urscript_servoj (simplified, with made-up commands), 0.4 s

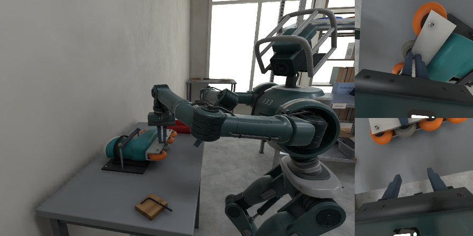R joints 92 -5 -80 104 -116 109 103, 381 100 110, 51 -2 -86, -1 -100 1, 63. L joints 97 22 -87 75 -85 97 156, 535 99 97, 0 0 -100, 98 22 0, 9. Torso joints 300. Base. Camera 330 831 438, 18 -94 -30, -98 -18 -1
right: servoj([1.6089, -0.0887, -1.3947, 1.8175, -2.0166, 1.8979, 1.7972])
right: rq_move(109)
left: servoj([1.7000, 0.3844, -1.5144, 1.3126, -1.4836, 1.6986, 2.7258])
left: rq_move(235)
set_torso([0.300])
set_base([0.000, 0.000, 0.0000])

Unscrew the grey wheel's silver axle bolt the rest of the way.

left: servoj([1.6902, 0.3857, -1.4994, 1.3150, -1.4933, 1.7055, 2.2150])
left: rq_move(200)
set_base([0.000, 0.000, -0.0001])
